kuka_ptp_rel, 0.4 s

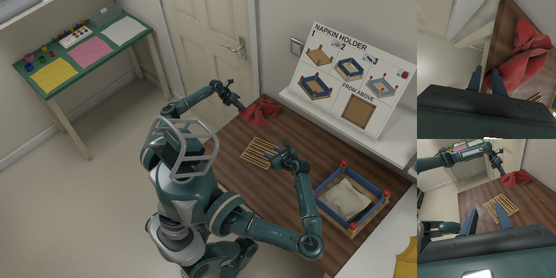R joints 90 72 -79 122 -49 47 -40, 401 -124 998, 17 86 -47, 98 -19 1, 40. L joints 65 45 -61 57 -85 64 -172, 642 318 771, 37 -44 -82, 0 -88 48, 22. Torso joints 264. Base. Camera -320 -785 2369, 34 53 -78, 73 -67 -14

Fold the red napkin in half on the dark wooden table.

L: PTP_REL {A1 -1.20, A2 -0.59, A3 2.52, A4 -0.19, A5 -1.76, A6 0.87, A7 -0.07}
